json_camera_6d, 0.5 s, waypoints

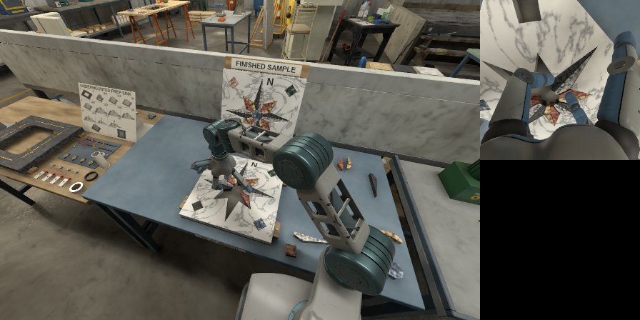R -69 90 770, 0 67 74, 40 -68 62, 36, tips 0 -27 157, 116 0 145, 0 27 157, -117 0 144. Base. Camera 693, 0 -68 -73
{"arm": {"position": [-0.069, 0.090, 0.770], "rotation": [-0.915, -0.297, 0.272, 0.403, -0.678, 0.615], "gripper": 0.036, "thumb": [0.000, -0.027, 0.157], "index": [0.116, 0.000, 0.145], "middle": [0.000, 0.027, 0.157], "ring": [-0.117, 0.000, 0.144]}, "base": [0.000, 0.000, 0.000]}

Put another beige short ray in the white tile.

{"arm": {"position": [0.116, 0.131, 0.726], "rotation": [-0.913, -0.280, 0.296, 0.407, -0.675, 0.615], "gripper": 0.036, "thumb": [0.000, -0.028, 0.157], "index": [0.123, 0.000, 0.139], "middle": [0.000, 0.028, 0.157], "ring": [-0.124, 0.000, 0.139]}, "base": [0.000, 0.000, 0.000]}
